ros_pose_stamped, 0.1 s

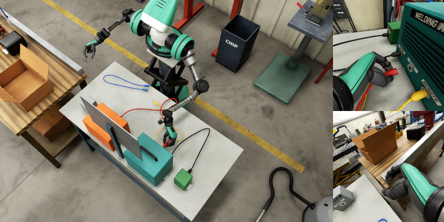R 443 -405 194, 71 41 -57, 50 -87 0, 32, tips 15 23 125, 24 70 125, 6 71 125, -10 40 66, -21 39 60. L 590 501 66, 60 -4 -80, -1 -100 5, 15, tips 14 -32 124, 24 -61 125, 7 -62 125, -10 -43 56, -22 -42 51. Base. Camera 1182 1013 1936, -37 -32 -87, -64 77 -1
right_pose: {position: {x: 0.4432, y: -0.4053, z: 0.1941}, orientation: {x: -0.857, y: -0.230, z: -0.447, w: 0.118}}
right_gripper: {position: 0.0324}
right_thumb: {thumb_x: 0.0146, thumb_y: 0.0231, thumb_z: 0.1246}
right_index: {index_x: 0.0236, index_y: 0.0702, index_z: 0.1251}
right_middle: {middle_x: 0.0065, middle_y: 0.0708, middle_z: 0.1255}
right_ring: {ring_x: -0.0100, ring_y: 0.0402, ring_z: 0.0661}
right_little: {little_x: -0.0215, little_y: 0.0390, little_z: 0.0596}
left_pose: {position: {x: 0.5897, y: 0.5012, z: 0.0657}, orientation: {x: 0.949, y: 0.003, z: 0.314, w: 0.024}}
left_gripper: {position: 0.0151}
left_thumb: {thumb_x: 0.0143, thumb_y: -0.0316, thumb_z: 0.1240}
left_index: {index_x: 0.0238, index_y: -0.0609, index_z: 0.1252}
left_middle: {middle_x: 0.0067, middle_y: -0.0625, middle_z: 0.1250}
left_ring: {ring_x: -0.0102, ring_y: -0.0429, ring_z: 0.0556}
left_little: {little_x: -0.0220, little_y: -0.0418, little_z: 0.0507}
base: {forward: 0.0000, left: 0.0000, turn_left: 0.000}

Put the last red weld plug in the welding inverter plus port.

right_pose: {position: {x: 0.4431, y: -0.4054, z: 0.1941}, orientation: {x: -0.857, y: -0.230, z: -0.447, w: 0.118}}
right_gripper: {position: 0.0321}
right_thumb: {thumb_x: 0.0147, thumb_y: 0.0231, thumb_z: 0.1246}
right_index: {index_x: 0.0234, index_y: 0.0700, index_z: 0.1251}
right_ring: {ring_x: -0.0101, ring_y: 0.0405, ring_z: 0.0656}
right_little: {little_x: -0.0210, little_y: 0.0391, little_z: 0.0589}
left_pose: {position: {x: 0.5987, y: 0.4982, z: 0.0628}, orientation: {x: 0.956, y: 0.014, z: 0.292, w: 0.020}}
left_gripper: {position: 0.0005}
left_thumb: {thumb_x: 0.0163, thumb_y: -0.0558, thumb_z: 0.1151}
left_index: {index_x: 0.0217, index_y: -0.0483, index_z: 0.1207}
left_middle: {middle_x: 0.0058, middle_y: -0.0525, middle_z: 0.1210}
left_ring: {ring_x: -0.0107, ring_y: -0.0425, ring_z: 0.0557}
left_little: {little_x: -0.0213, little_y: -0.0410, little_z: 0.0517}
base: {forward: 0.0001, left: -0.0001, turn_left: 0.000}
